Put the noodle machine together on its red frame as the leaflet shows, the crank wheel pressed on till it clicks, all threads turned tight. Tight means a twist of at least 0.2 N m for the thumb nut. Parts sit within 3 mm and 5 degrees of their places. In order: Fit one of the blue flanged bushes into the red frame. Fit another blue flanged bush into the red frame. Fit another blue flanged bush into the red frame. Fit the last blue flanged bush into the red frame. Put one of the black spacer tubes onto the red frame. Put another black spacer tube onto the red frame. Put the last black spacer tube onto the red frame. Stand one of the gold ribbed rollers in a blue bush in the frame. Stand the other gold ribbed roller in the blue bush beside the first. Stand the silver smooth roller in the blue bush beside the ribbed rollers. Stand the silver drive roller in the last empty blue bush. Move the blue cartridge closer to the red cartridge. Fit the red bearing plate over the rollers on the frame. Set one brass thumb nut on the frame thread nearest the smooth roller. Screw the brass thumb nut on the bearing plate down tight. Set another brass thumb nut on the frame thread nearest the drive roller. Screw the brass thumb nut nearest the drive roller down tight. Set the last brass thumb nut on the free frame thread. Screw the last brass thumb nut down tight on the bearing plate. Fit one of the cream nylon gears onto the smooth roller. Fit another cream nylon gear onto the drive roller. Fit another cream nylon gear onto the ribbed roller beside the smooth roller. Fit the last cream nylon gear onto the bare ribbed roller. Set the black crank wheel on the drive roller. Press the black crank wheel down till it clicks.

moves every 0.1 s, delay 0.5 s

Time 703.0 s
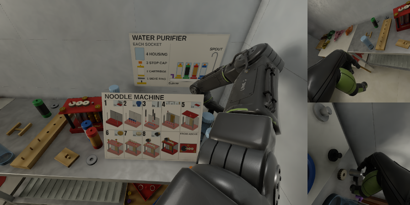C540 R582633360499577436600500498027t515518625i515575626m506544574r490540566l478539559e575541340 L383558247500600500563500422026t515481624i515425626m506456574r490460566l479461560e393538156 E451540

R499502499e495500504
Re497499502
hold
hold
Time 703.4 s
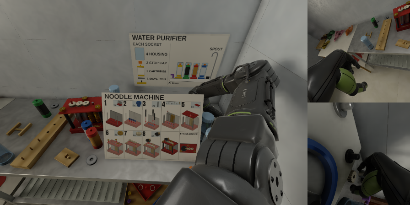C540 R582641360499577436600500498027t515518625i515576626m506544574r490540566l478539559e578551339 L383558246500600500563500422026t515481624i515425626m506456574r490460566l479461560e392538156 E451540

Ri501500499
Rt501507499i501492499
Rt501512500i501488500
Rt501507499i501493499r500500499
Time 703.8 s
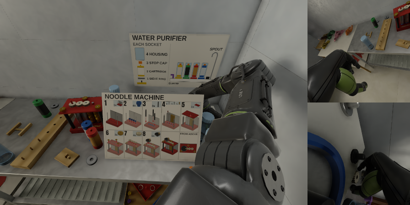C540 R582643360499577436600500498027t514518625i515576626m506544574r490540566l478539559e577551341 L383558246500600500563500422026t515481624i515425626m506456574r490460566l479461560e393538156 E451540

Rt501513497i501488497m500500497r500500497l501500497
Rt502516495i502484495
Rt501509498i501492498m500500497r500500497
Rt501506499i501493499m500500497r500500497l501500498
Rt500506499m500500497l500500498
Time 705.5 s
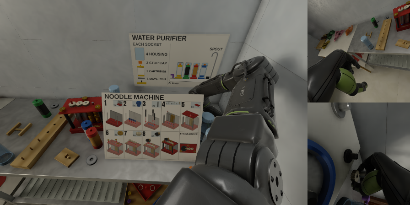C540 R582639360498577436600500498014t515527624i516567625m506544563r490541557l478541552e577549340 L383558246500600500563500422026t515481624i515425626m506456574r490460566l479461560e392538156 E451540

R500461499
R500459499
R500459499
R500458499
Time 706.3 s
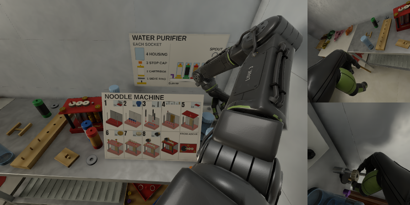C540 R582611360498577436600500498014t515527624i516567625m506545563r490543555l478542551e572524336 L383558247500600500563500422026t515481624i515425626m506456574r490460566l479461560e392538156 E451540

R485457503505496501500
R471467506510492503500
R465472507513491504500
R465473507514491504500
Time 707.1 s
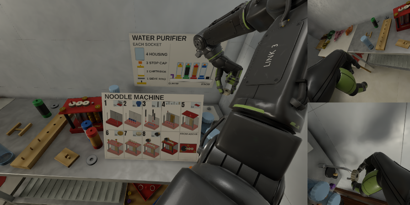C540 R574576362501583444600503506014t515527624i516567625m506545563r490543555l478542551e567502322 L383558247500600500563500422026t515481624i515425626m506456574r490460566l479461560e392538156 E451540

R481484504508495503500i501491498
Ri500492498
hold
Ri501493498
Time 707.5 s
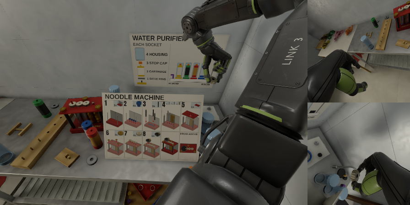C540 R559565366503593463598506521014t515527624i516567625m506545563r490543555l478542551e568496315 L383558247500600500563500422026t515481624i515425626m506456574r490460566l479461560e393538156 E451540

hold
R500499499
B501502497
B506508489
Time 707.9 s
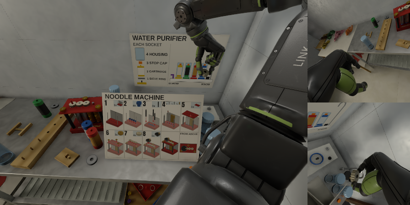C540 R552560368502596472596507528014t515527624i515566625m506545563r490543555l478542551e569496313 L383558247500600500563500422026t515481624i515425626m506456574r490460566l479461560e393538157 E451540

B512518477
B519527465
B525535454
B531542445
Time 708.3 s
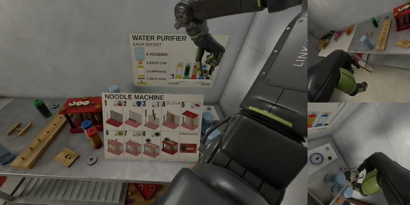C540 R552560368501596472596507528014t515527624i515567625m506545563r490543555l478542551e569496313 L383558247500600500563500422026t515481624i515425626m506456574r490460566l479461560e393538156 E451540

B535547438
B539550432
B541552428
B541553428
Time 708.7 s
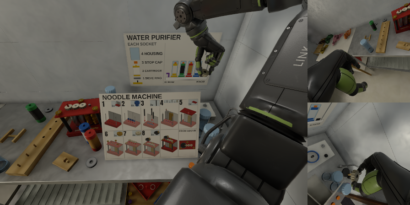C540 R551560368501596472596507528014t515527624i515567625m506545563r490543555l478542551e568496314 L383557246500600500563500422026t515481624i515425626m506456574r490460566l479461560e394538154 E451540

B540552429
B538550432
B535546437
B531541445
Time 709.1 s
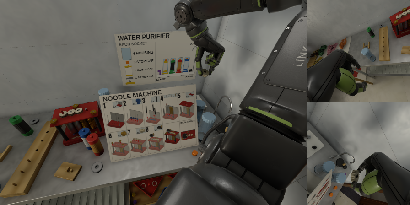C540 R552560368501596472596507528014t515527624i515567625m506545563r490543555l478542551e570496316 L383558247500600500563500422026t515481624i515425626m506456574r490460566l479461560e398538155 E451540

B526535454
B520528464
B513519475
B506509487
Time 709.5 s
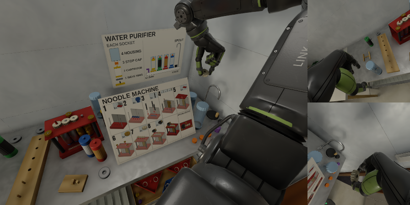C540 R552559368501596472596507528014t515527624i515567625m506545563r490543555l478542551e571496316 L383558247500600500563500422026t515481624i515425626m506456574r490460566l479461560e398538155 E451540

hold
hold
hold
hold
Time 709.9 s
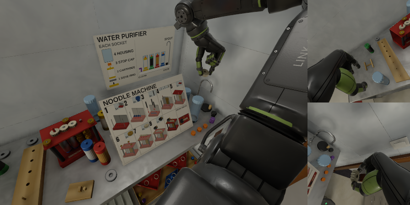C540 R553560368502596472596507528014t515527624i515567625m506545563r490543555l478542551e571496314 L384558247500600500563500422026t515481624i515425626m506456574r490460566l479461560e396538156 E451540

hold
hold
hold
hold
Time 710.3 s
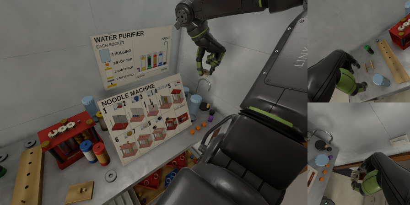C540 R552560368501596472596507528014t515527624i515567625m506545563r490543555l478542551e569496313 L384558246500600500562500422026t515481624i515425626m506456574r490460566l479461560e392538156 E451540

hold
E510501
E535504
E568507
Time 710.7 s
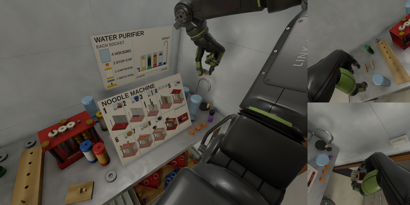C540 R552560368501596472596507528014t515527624i515567625m506545563r490543555l478542551e570496313 L383558247500600500563500422026t515481624i515425626m506456574r490460566l479461560e393538156 E451540

E597510
E611511
E606511
E582508
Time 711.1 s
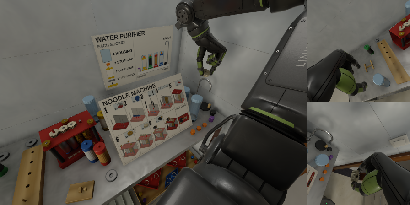C540 R555560367501596472596507526014t515527624i515567625m506545563r490543555l478542551e571496312 L384558249500600500561500421026t515481624i515425626m506456574r490460566l479461560e391538159 E453540

E549505
hold
hold
hold
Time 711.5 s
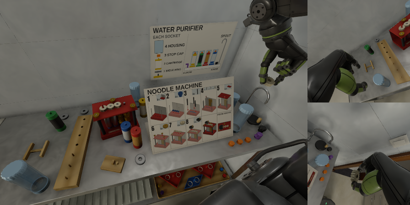C543 R603559337490596474599507487014t515527624i515567625m506545563r490543555l478542551e597495279 L400557293500600500526500403026t515481624i515425626m506456574r490460566l479461560e372537207 E475542

hold
hold
hold
hold
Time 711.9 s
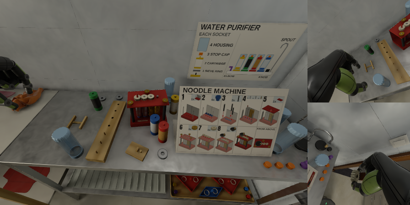C544 R625558312484596477594507465014t515527624i515567625m506545563r490543555l478542551e606495257 L417557314500600500504500400026t515481624i515425626m506456574r490460566l479461560e370537236 E488544

R498499500500499500500
R496499500500496499500
R493500501501493499500
R489500502501489499500e494494495
R485500502501486498500e491491494
R482499503502482498500e490491491
R478498504503477498500e489491487
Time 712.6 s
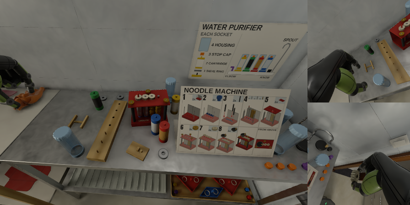C544 R624558312485596476594507466014t515527624i515567625m506545563r490543555l478542551e606495257 L417557315500600500503500400026t515481624i515425626m506456574r490460566l479461560e370537237 E488544

R475496504503472498500e490491481
R472493503504466498500e495495475
R470490503505460498500e502501467
R470489502505457498500e506507462
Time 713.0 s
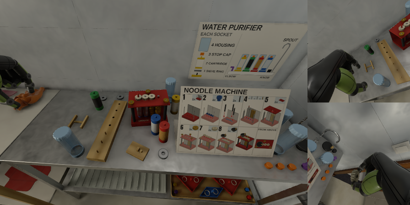C544 R620559313491597476598505483014t515527624i515567625m506545563r490543555l478542551e603492255 L417557315500600500503500400026t515481624i515425626m506456574r490460566l479461560e370537237 E488544

R472487501505457499500t500510497i501492498e508512460
R475486500505459501500t500512497i501490498e509515460
R478486500504461501500t501514496i502487497e512519464
R481487499503463501500t501515496i502485496e518526470
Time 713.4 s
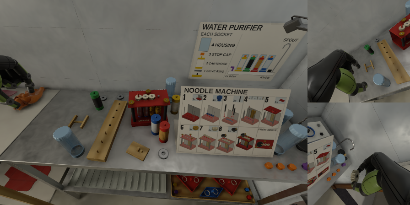C544 R609557315505598479596501529014t515527624i515567625m506545563r490543555l478542551e600489247 L417557315500600500503500400026t515481624i515425626m506456574r490460566l479461560e371537237 E488544

R483487499503465502500t501510497i502489497e523532478
R484487499503466503500t500507498i501492498e525534485
R485486499503468503500t500506498i501493498e525533493
R485486499502469502500e524532500
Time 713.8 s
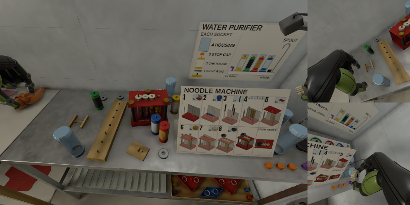C544 R598552316515599493561496579013t515528624i515567625m506545563r490543555l478542551e603493231 L417557315500600500503500400026t515481624i515425626m506456574r490460566l479461560e371537237 E488544

R485486498502469502500t501507499e521529505
R485485498502469503500e519526510
R486484498501470503500e517521515
R486484497501470503500e514517518
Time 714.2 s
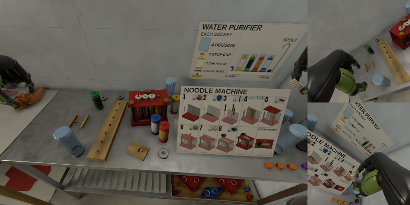C544 R590546316513599506513492599014t514528624i515567625m506545563r490543555l478542551e612505221 L417557315500600500503500400026t515481624i515425626m506456574r490460566l479461560e371537237 E488544

R486483496501471504500e511512520
R486483496500472504500e508506521
R486483496500474503500e505501521
R487483496500477503500t501510498i501492498e502497519
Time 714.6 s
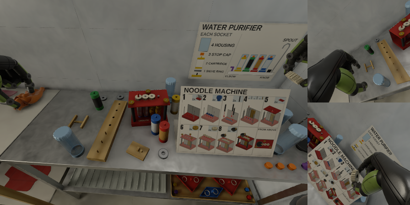C544 R583540316504599513468489594014t515527624i515567625m506545563r490543555l478542551e621518223 L417557315500600500503500400026t515481624i515425626m506456574r490460566l479461560e370537237 E488544

R489484495499480503500t501508498i501493499e500494516
R491487496499485502500e499493512
R493490497500489502500e498494509
R495493497500492502500t501506499i501492498e498495506
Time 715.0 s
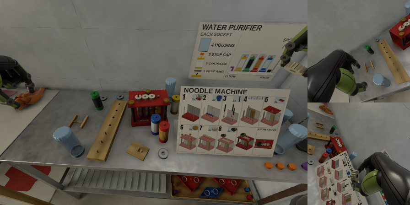C544 R577533314493599514433485573014t515527624i515567625m506545563r490543555l478542551e626523231 L417557315500600500503500400026t515481624i515425626m506456574r490460566l479461560e370537237 E488544

R497495498499495501500e499497504
Re499497502
R500499500500499500500
hold
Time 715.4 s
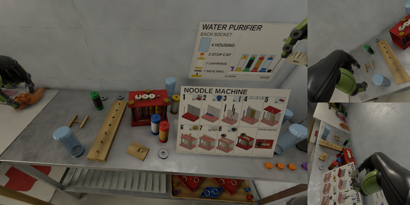C544 R572527312487599511417483552013t515528624i515567625m506545563r490543555l478542551e626521238 L417557315500600500503500400026t515481624i515425626m506456574r490460566l479461560e370537237 E488544

hold
hold
hold
R499500499
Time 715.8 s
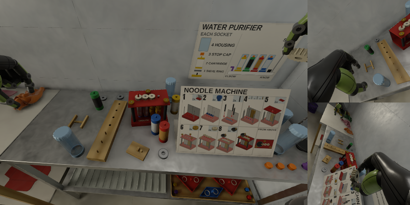C544 R571526312485598509414482547014t515527624i516567625m506545563r490543555l478542551e625519239 L417557315500600500504500400026t515481624i515425626m506456574r490460566l479461560e370537237 E488544

hold
R500500500
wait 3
R500500499
R502502500500501500500
R504505501500502499500
R507509502501503498500t500508498i501493498e505511500
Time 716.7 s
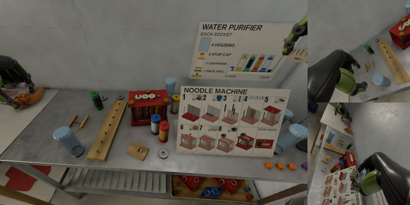C544 R571526312485598509413482547014t515527624i516567625m506545563r490543555l478542551e625520239 L417557315500600500503500400026t515481624i515425626m506456574r490460566l479461560e370537237 E488544

R508513503502503497500e507516503
R508518505501504496500e508519505
R506520506501504496500e509523510
R502521507502503496500e510528516
R498520508502502495500e509529522
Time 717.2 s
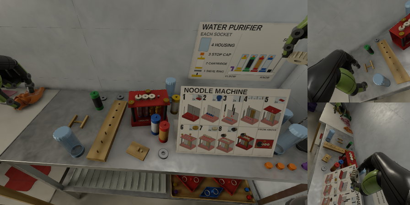C544 R572528312486599510414483548014t515527624i516567625m506545563r490543555l478542551e626520239 L417557315500600500504500400026t515481624i515425626m506456574r490460566l479461560e371537237 E488544

R495518508501502495500e507530528
R493516508501501496500e504530532
R491515508501500496500e502528531
R489514508501500496500e500523530
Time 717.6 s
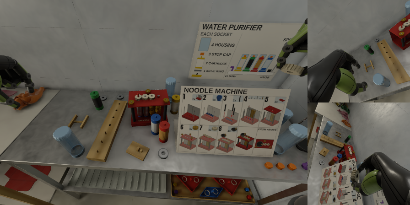C544 R576536315491599513416486553014t515528624i516567625m506545563r490543555l478542551e629529242 L417556315500600500503500400026t515481624i515425626m506456574r490460566l479461560e370537237 E488544

R486513508501500496500e497518528
R482512508502500495500e495512526
R479513508502499495500e494510527
R475513509502499495500e492504528 Le501499500
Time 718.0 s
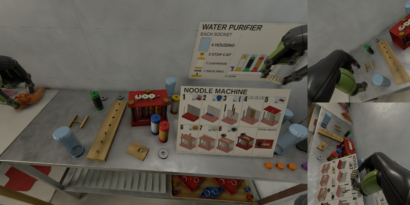C544 R574544319498599515416490554014t515528624i516567625m506545563r490543555l478542551e632542253 L417557315500600500504500400026t515481624i515425626m506456574r490460566l479461560e370537237 E488544

R470512510502499494500e490499530 Le500500499
R465510509503499493500e487494533
R463509508502499493500e484488534
R464506506502500494500e483484531
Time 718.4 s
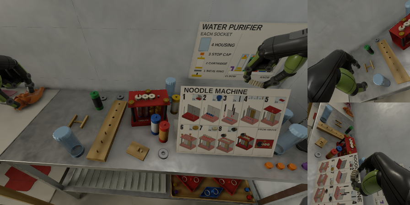C544 R568550323505598517416495554014t515528624i516567625m506545563r490543555l478542551e631550265 L417557315500600500503500400026t515481624i515425626m506456574r490460566l479461560e370537237 E488544

R465504505503501494500e482481529
R467503504503502494500e480476526
R470501503502502494500t501509498i501491498e479474523
R473500502502503494500t501511497i501489497e479471518
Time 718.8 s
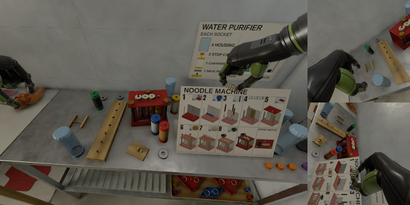C544 R555555327513597519415501552014t515528624i516567625m506545563r490543555l478542551e627550278 L417557315500600500504500400026t515481624i515425626m506456574r490460566l479461560e370536237 E488544

R476499502502504494500t501510498i501491498e479469514
R481497503502504495500t501511497i501489497e480471510
R484496503502504495500t501513497i502487497e481472507
R489496503501504496500t501511497i502488497e483474503
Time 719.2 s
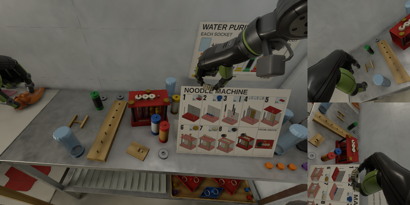C544 R541557330523595522416507554014t515528624i516567625m506545563r490543555l478542551e619542291 L417557315500600500503500400026t515481624i515425626m506456574r490460566l479461560e371536236 E488544

R492495503501504496500t501506499i501493499e486477500
R495494503501504497500e488481499
R497494502501504498500e490484498
R499495502501503498500t500507498e493487498
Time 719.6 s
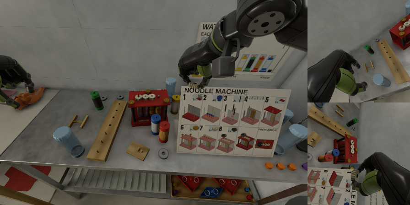C544 R532557331532592523421513559013t515528624i515567625m506545563r490543555l478542551e610529297 L417557314500600500503500400026t515481624i515425626m506456574r490460566l479461560e371536236 E488544

R500497501t500509498i501491498e495492498
hold
hold
hold
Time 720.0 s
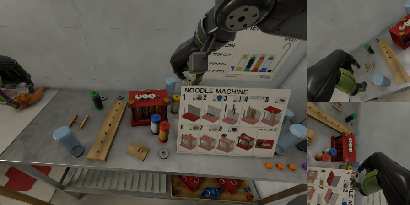C544 R528555333539590522425517564014t515528624i515567625m506545563r490543555l478542551e603518298 L417557314500600500504500400026t515481624i515425626m506456574r490460566l479461560e371536236 E488544

hold
hold
R502499498
hold
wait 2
